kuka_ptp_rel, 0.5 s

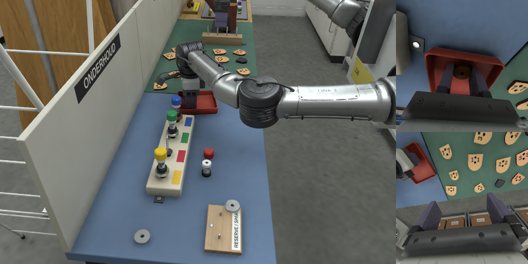R joints 112 43 -93 95 -73 100 -126, 528 -227 242, 0 0 -100, 0 -100 0, 94. L joints 83 3 -85 61 81 -90 69, 615 -33 19, 0 0 -100, 19 -98 0, 34. Torso joints 180. Camera 497 900 608, 8 -79 -61, -99 -10 1

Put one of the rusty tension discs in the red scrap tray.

L: PTP_REL {A1 -0.02, A2 -0.06, A3 -0.04, A4 -0.13, A5 -0.04, A6 0.03, A7 -0.08}
L: GRIP(51.1)
